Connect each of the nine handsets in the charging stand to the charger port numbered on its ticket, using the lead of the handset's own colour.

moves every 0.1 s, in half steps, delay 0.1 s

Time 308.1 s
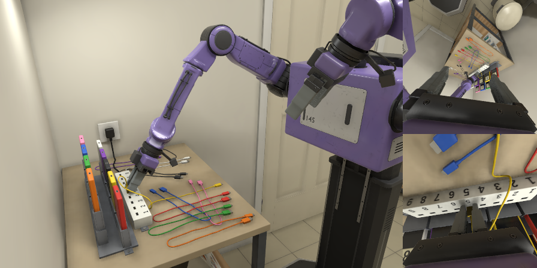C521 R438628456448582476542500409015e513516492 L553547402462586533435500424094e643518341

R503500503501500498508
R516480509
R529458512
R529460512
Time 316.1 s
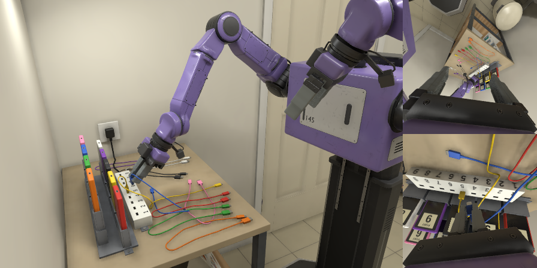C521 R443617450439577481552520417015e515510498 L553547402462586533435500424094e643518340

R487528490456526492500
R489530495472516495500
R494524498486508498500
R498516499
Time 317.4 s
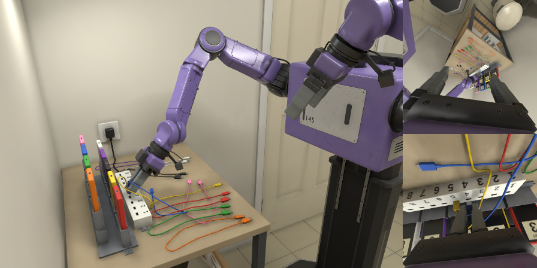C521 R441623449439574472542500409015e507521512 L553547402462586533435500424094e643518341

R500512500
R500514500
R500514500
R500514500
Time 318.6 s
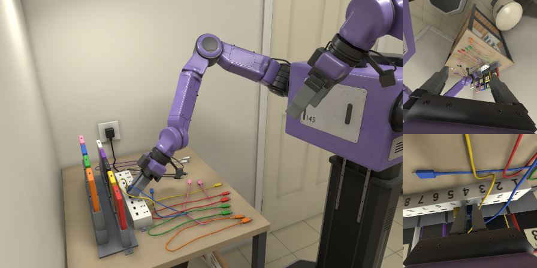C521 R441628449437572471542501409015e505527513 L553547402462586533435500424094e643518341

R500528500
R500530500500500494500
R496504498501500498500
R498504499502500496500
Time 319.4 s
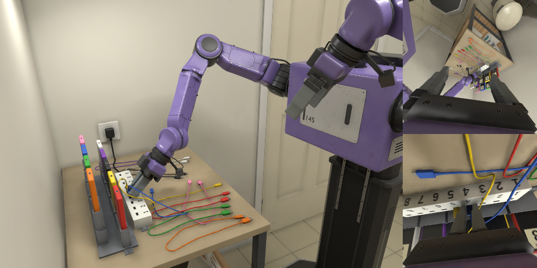C521 R441628449437572471542501409015e505527513 L553547402462586533435500424094e643518341

R500508500500500496500
R500510500
hold
hold
hold
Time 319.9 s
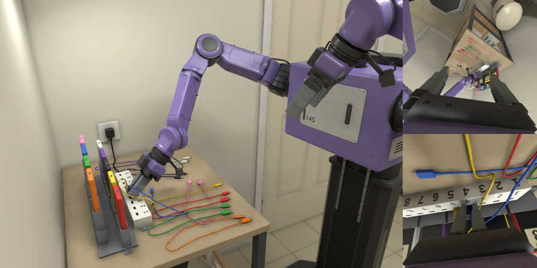C521 R441628449437572471542500409015e505526513 L553547402462586533435500424094e643518341

R500506500502500496510
R504498502502500496508
R517480507
R534458512501500498504
R554448516502500494500
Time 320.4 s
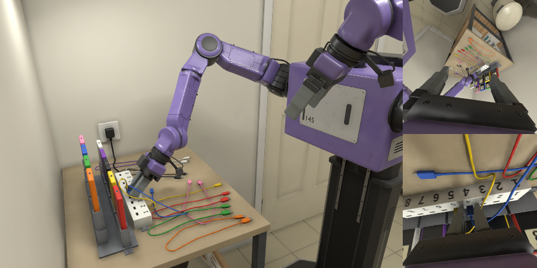C521 R442626449438573472542500409023e506523515 L552547402462586533435500424094e643518341

R565450515507500488500
R568464509511500479500e551414452
R563478505517500470500e562410411
R558484503518500468500e563422403
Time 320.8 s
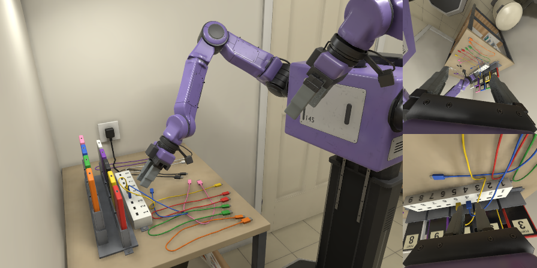C521 R453619452444579474542500409027e513511511 L553547403462586533435500424094e643518341

R556482500519502467500e542450446
R572480498522502457500e515482506
R593482496528500444500
R613486496533498433500
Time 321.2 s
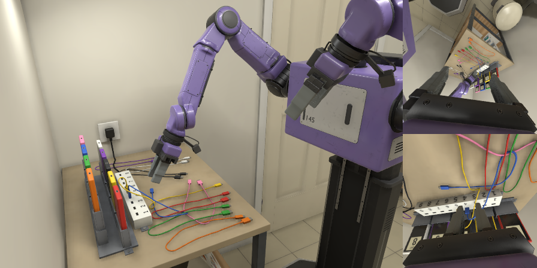C521 R462616452460590485541503409027e518505507 L553547402462586533435500424094e643518341

R622488493532496429500
R625498492533496427500
R623508491533496427500
R620522494533498427500e465554455
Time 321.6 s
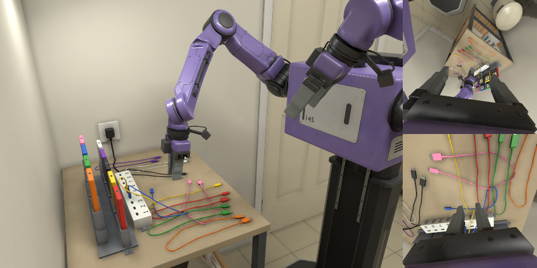C521 R481615451496600502543504410027e514510508 L553547402462586533435500424094e643518341

R617530495532498429500e464562446
R614536496532500429500e466572438
R611536495532500429500e468580432
R599536496532500429500e470592428
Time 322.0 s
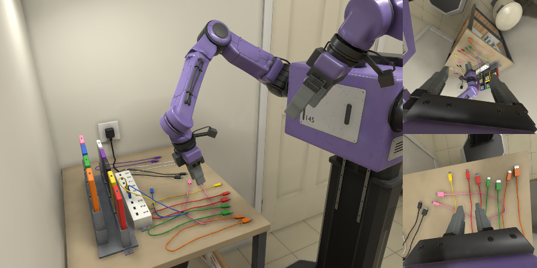C521 R500620451534592521545504411027e509520499 L553547402462586533435500424094e643518341

R585538499532500429500e473604430
R564540503530500428500
R543540505528500434500
R524530506518500451500
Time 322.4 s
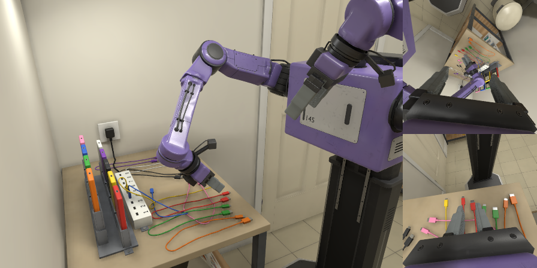C521 R513626451566566535546502411027e505538487 L553547402462586533435500424094e643518341

R512518503
hold
R504502502502500496500
hold
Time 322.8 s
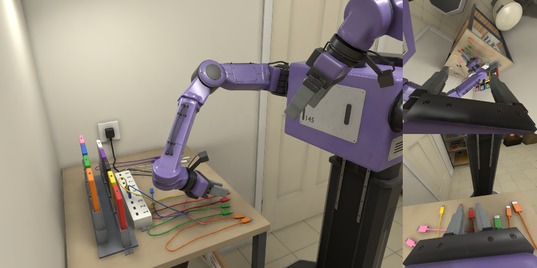C521 R515629451576552539546500411027e505545484 L553547402462586533435500424094e643518341

hold
hold
hold
R504522502499498506500
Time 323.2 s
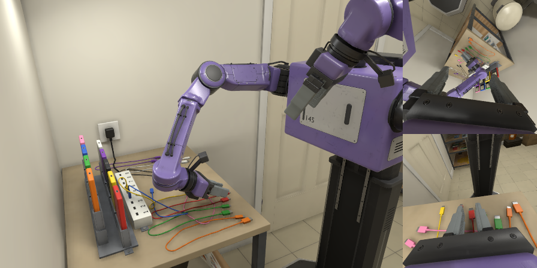C521 R515629452576552539546500411027e505545484 L553547402462586533435500424094e643518341

R506542501500496511500
R507546503498496510500
R506536502
hold
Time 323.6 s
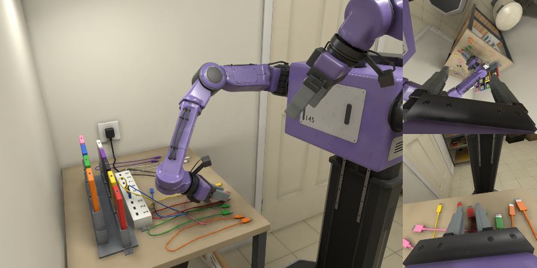C521 R516635452573555541548502412027e505547483 L553547402462586533435500424094e643518341

R502508501499500502473
hold
hold
hold
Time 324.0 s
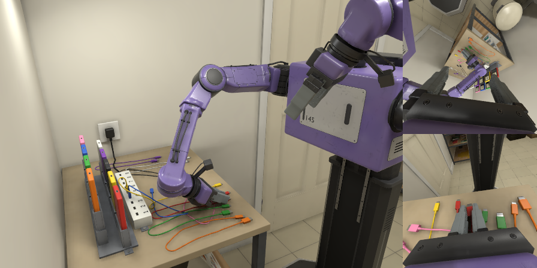C521 R516636452572556540548502412015e505547483 L553547402462586533435500424094e643518341

R500498500
R496478498
R494456498498500504500
R486438496491500520500e501426533
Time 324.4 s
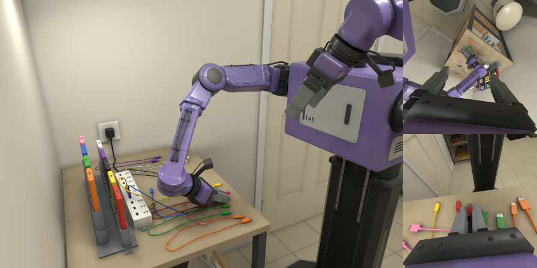C521 R516633452572557540548502412015e505545483 L553547402462586533435500424094e643518341

R476432494482500538500
R454434491476500551500
R430442490471500557500
R403454489471502559500
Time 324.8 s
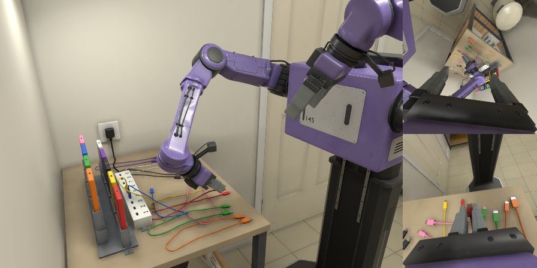C521 R509623451556577532547503412015e507528491 L553547402462586533435500424094e643518341

R384464488471502559500e516436550
R370472488471500559500e514452545
R366476489472500560500e513462542
R364478488470500561500e512468538
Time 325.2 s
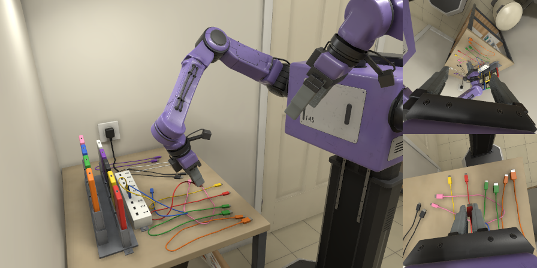C521 R490618449527595518545504411015e509519499 L553547402462586533435500424094e643518341

R363480485470502561500e509474534
R361484485470502561500e507480529
R360488486470502561500e505486524
R367494485470502561500
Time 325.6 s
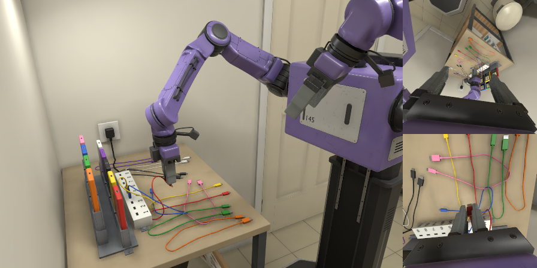C521 R468615446495600501543503410015e511516504 L553547402462586533435500424094e643518341

R376502484468502560500
R397516482468500560500
R417530480469500558500
R447540482475498544500
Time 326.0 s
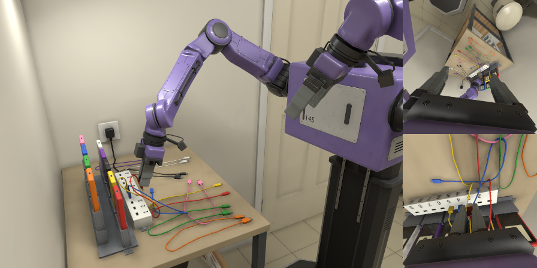C521 R449617443462591485541502409015e512514501 L553547402462586533435500424094e643518341

R469542487484498528500e523500410
R486532492e514508436
R494522498
hold
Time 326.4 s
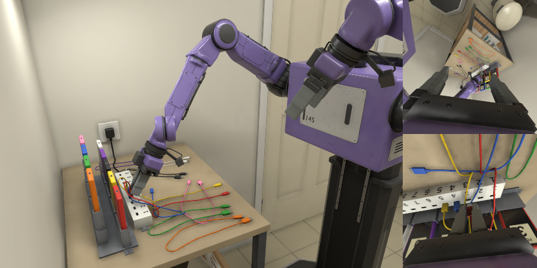C521 R445623442452585478542500409015e515514489 L553547402462586533435500424094e643518341

hold
hold
hold
R497510501498500504500
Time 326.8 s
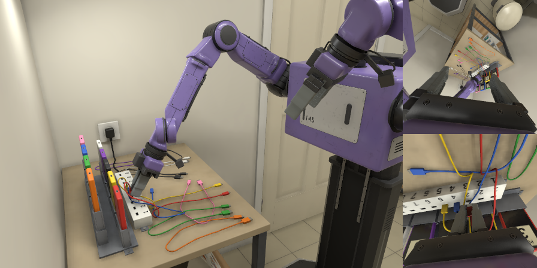C521 R445623442452585478542500409015e515514489 L553547402462586533435500424094e643518341

R497514501498500506500
R499516502
R500512500498500504500
R499510502
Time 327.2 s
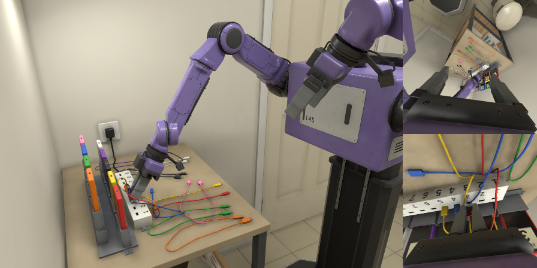C521 R445625442449583477542500409015e520514479 L553547402462586533435500424094e643518341

hold
hold
hold
hold
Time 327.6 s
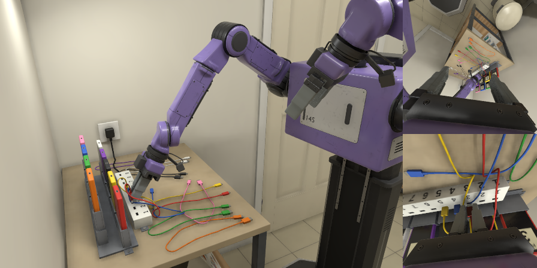C521 R445625442449583477542500409015e522515476 L553547402462586533435500424094e643518341

R500508500
R500512500499500497500
R500518500500500496500
R502522501
R502526501
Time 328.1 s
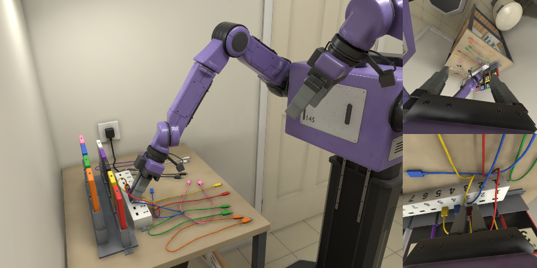C521 R445625442449583476542500409015e521515477 L553547402462586533435500424094e643518341

R502528501
R501530498
R501534498
R503536497
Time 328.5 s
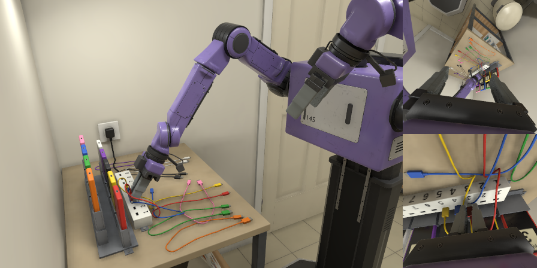C521 R445626442448582476542500409015e522516474 L554547403461586533435500424094e643518341

R503540499
R500536500
R499506497502498496500
hold
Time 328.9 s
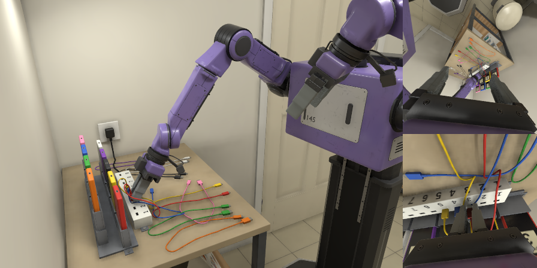C521 R445627442448582476541500409015e523517472 L554547403461586533435500424094e643518341

R499506497
R501508498499500497500
hold
hold
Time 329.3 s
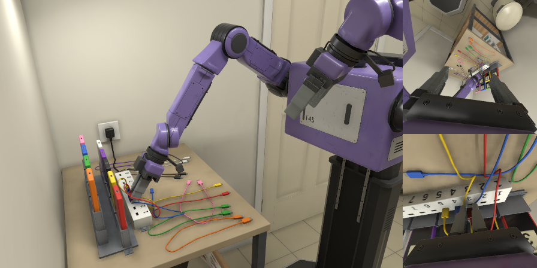C521 R445626442449583477542500409015e522516475 L553547403462586533435500424094e643518341

R502510496500500496500
R503512497
hold
R502512496501498498500
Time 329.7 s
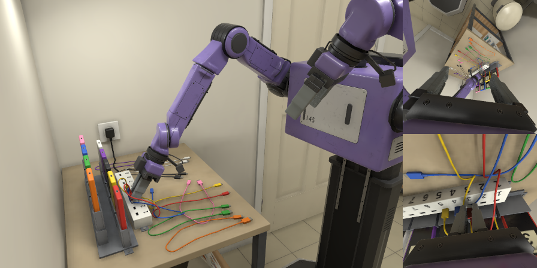C521 R445627442449583477541500409015e520516477 L553547402462586533435500424094e643518341

R502512496
hold
hold
hold
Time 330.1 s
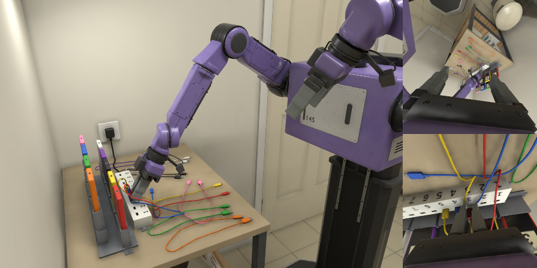C521 R445627442449583477542501409015e521516475 L553547402462586533435500424094e643518341

R502510496
R502504496
R502500496
R502498496
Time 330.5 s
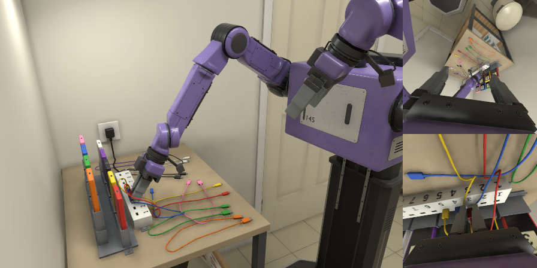C521 R445627442449583477542500409015e520515477 L553547402462586533435500424094e643518341

R504498495498498499500
R504500495496498500500
R503504497
R502508496
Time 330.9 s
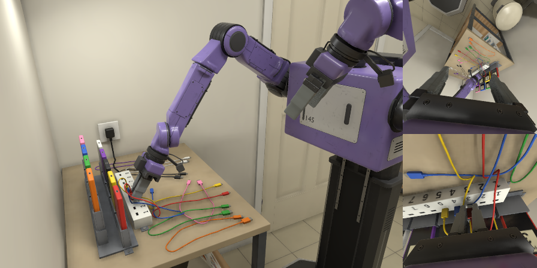C521 R445626442449583476542499409015e522515475 L553547402462586533435500424094e643518341

R501512498500500500500
R501516498
R503520499
R502522501
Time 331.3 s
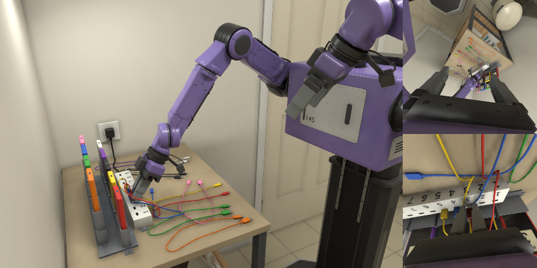C521 R445627441449582475542499409015e524517471 L553547402462586533435500424094e643518341

R503526503 L498502499
R500530504
R501532507
R501536509
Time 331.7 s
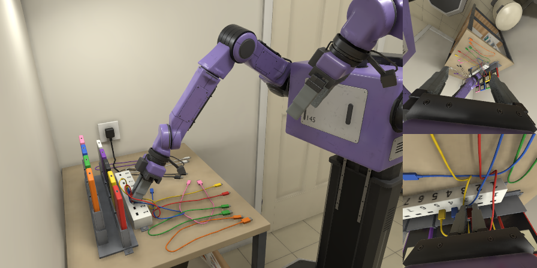C521 R445627441448581474543498410015e525518467 L554547402461586533435500424094e643518340

R496504500501500498500
hold
hold
hold
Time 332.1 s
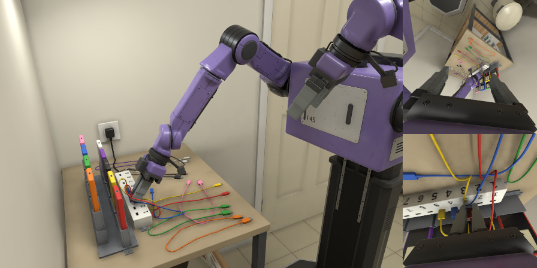C521 R445627440448581474543498410015e526518468 L553547402462586533435500424094e643518340

hold
hold
R500506500
R500508500
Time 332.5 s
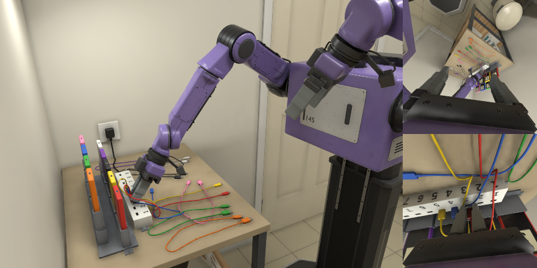C521 R445627440448581474543498410015e525517469 L553547402462586533435500424094e643518341

hold
hold
hold
R501512503502500496500
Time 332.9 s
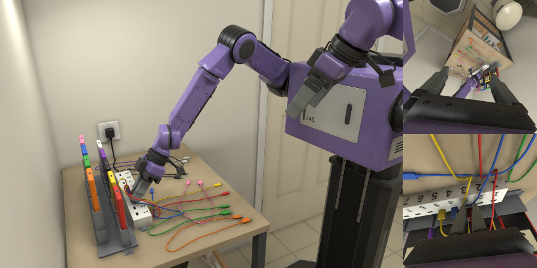C521 R445627440448581474543498410015e525518468 L553547402462586533435500424094e643518340

R506516502506500492500
R501510498509500489500e414496642
R500502500511502485500e401510677
R499500506506500485500
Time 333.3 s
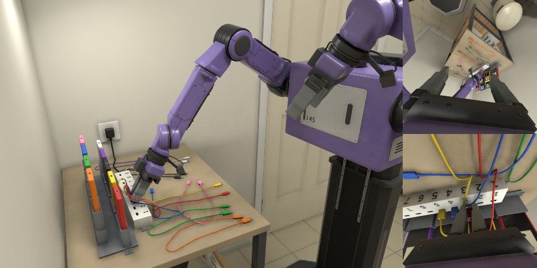C521 R445627440449583477542501409015e517516482 L554547402461586533435500424094e643518340

R500500511
R500500515
R505500515
R505502513
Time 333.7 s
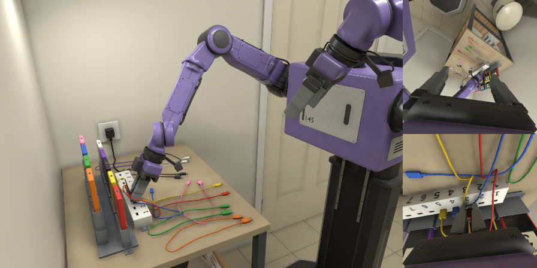C521 R445626441454586478542499409015e511518494 L553547402462586533435500424094e643518341

R501502507
R498504504
R497504501
R497506501
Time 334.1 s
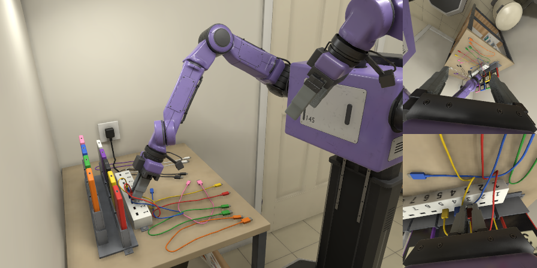C521 R445626442454586478542499409015e511517494 L553547402462586533435500424094e643518341

R499510502
R500516500
R500520500
R502522501
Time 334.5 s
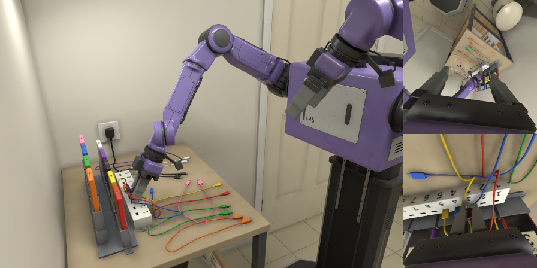C521 R445627442454586478542500409015e511518493 L553547402462586533435500424094e643518341

R501524498
R501528498
R501532498502500496500
R494506500500500500500
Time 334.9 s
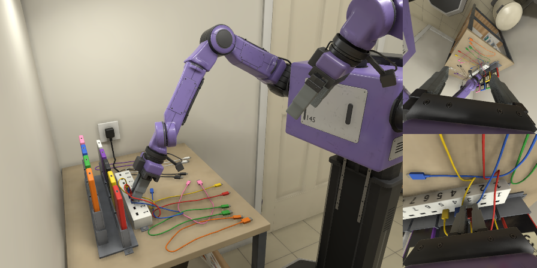C521 R445627442452585478542500409015e512518491 L554547403461586533435500424094e643518340

R498504499502500496500
hold
hold
hold
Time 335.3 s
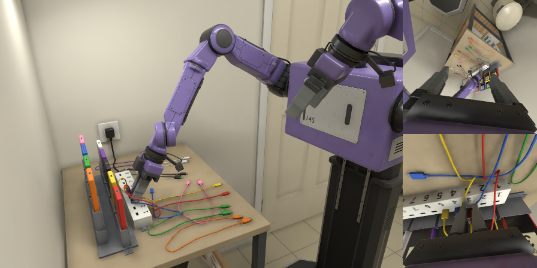C521 R445627442453586479542501409015e512517492 L553547402462586533435500424094e643518341

hold
R501506498
R501508498499500497500
R501510498
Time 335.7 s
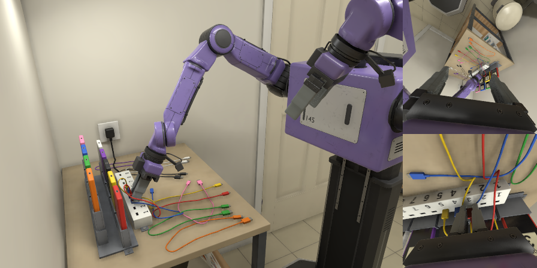C521 R445627442453586479542501409015e512517492 L553547402462586533435500424094e643518341

hold
hold
hold
hold
R501506498
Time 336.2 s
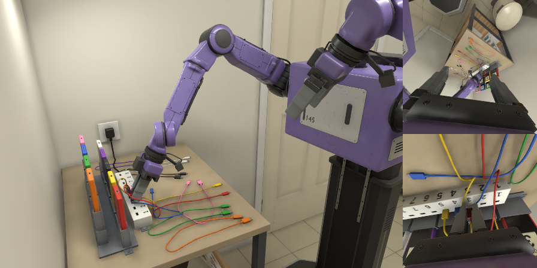C521 R445627442453586479542500409015e512517492 L553547402462586533435500424094e643518341

R501500498
R502500496500500500500
R502502494497500507500e538484425
R502498496495498511500e563482381
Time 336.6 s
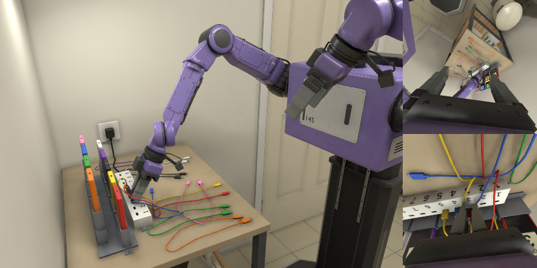C521 R445627442453585478542500409015e513517490 L553547403462586533435500424094e643518341

R502498496
R500502496
R498510499
R497518501
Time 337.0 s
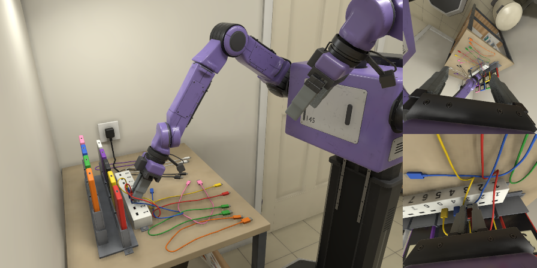C521 R445626442449583477542501409015e521515476 L553547402462586533435500424094e643518341

R501520498
R502522496
R502524496
R502528496
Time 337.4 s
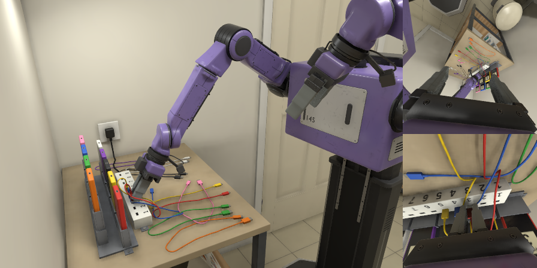C521 R445627442448582477542501409015e524517471 L554547402461586533435500424094e643518341

hold
R503530497
hold
R494506498501500498500
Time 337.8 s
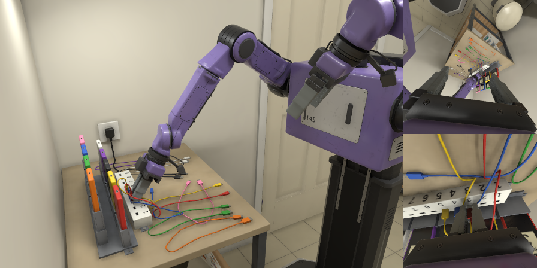C521 R445627442447582477542501409015e525518469 L554547403461586533435500424094e643518341

hold
hold
hold
hold
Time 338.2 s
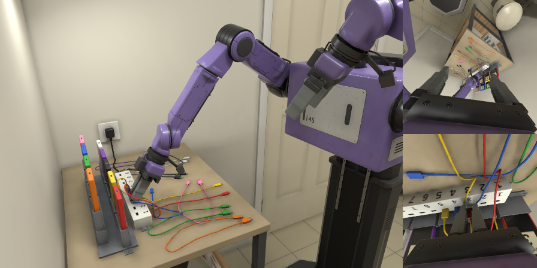C521 R445627442448582477542501409015e524517471 L553547402462586533435500424094e643518341

hold
R496506498
R496502498
R498498499
R502500501
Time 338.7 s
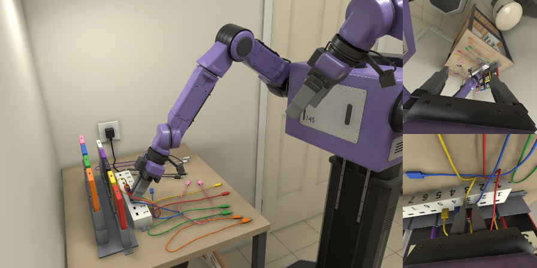C521 R445627442448582477542501409015e524516472 L553547402462586533435500424094e643518341

R505500504498500499500
R508500508497500501500
R508500508497500501500
R506502507
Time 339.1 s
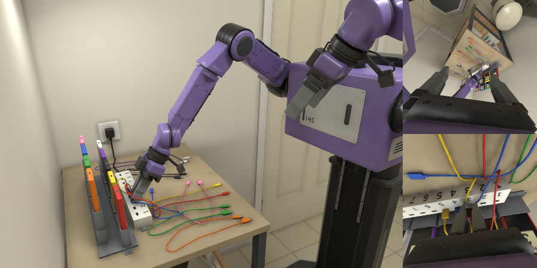C521 R446627443448582476542500409015e526517468 L553547402462586533435500424094e643518341

R503504503e503502493
Re497502501
R499506502e493500506
Re492500508
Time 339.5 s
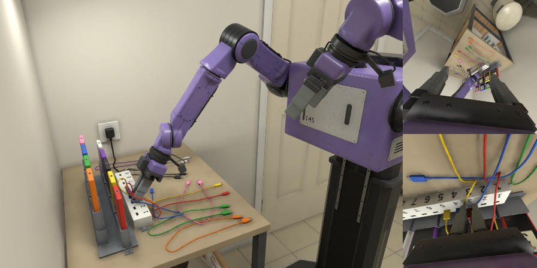C521 R446627443448582476542500409015e527517467 L553547402462586533435500424094e643518341

R499506502
R501508503
R499500502500500500500
hold
